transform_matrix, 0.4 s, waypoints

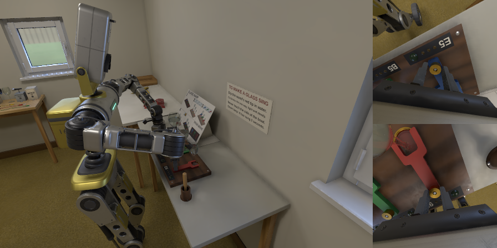R 352 22 52, 0 0 -100, -3 -100 0, 27. L 276 321 52, 0 0 -100, 41 91 0, 36. Base. Camera 324 -833 746, 10 88 -46, 99 -14 -5
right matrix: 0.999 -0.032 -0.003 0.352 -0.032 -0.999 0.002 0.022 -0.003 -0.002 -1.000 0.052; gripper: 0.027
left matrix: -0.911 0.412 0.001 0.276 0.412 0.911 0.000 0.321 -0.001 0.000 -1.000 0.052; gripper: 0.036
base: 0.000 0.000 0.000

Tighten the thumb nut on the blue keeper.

right matrix: 0.779 -0.627 -0.007 0.353 -0.627 -0.779 0.000 0.021 -0.006 0.005 -1.000 0.051; gripper: 0.015
left matrix: -0.983 -0.181 0.000 0.278 -0.181 0.983 0.001 0.320 0.000 0.001 -1.000 0.051; gripper: 0.041
